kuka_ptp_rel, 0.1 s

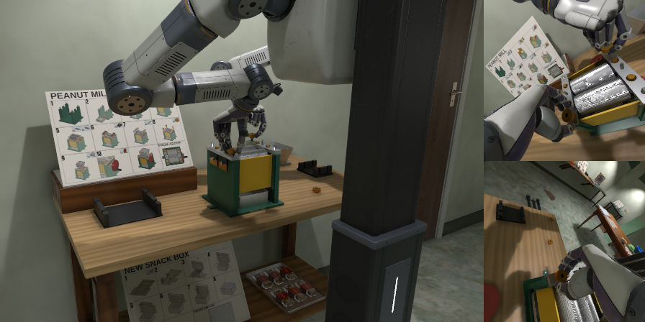R joints 77 10 -105 71 96 -105 -164, 480 -83 988, -3 2 -100, -68 -73 0, 20, tips 15 28 124, 24 64 125, 6 62 125, -10 43 56, -22 41 51. L joints 48 31 -96 131 9 -106 105, 355 69 985, 0 0 -100, -98 -19 0, 32, tips 15 -23 124, 24 -69 125, 7 -70 126, -10 -40 66, -21 -39 60. Torso joints 876. Base. Camera -586 644 1261, 81 -52 -28, -54 -84 1

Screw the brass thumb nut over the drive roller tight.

R: PTP_REL {A1 -0.16, A2 -0.09, A3 -0.04, A4 -0.20, A5 -0.12, A6 0.10, A7 -0.08}
R: GRIP(5.6)
L: PTP_REL {A1 -0.06, A2 0.04, A3 -0.06, A4 -0.02, A5 -0.10, A6 0.06, A7 0.03}
L: GRIP(23.6)
L: SET_thumb({thumb_x 0.0, thumb_y -1.0, thumb_z 0.0})
L: SET_index({index_x 0.0, index_y 1.3, index_z 0.6})
L: SET_middle({middle_x 0.0, middle_y 2.8, middle_z 0.1})
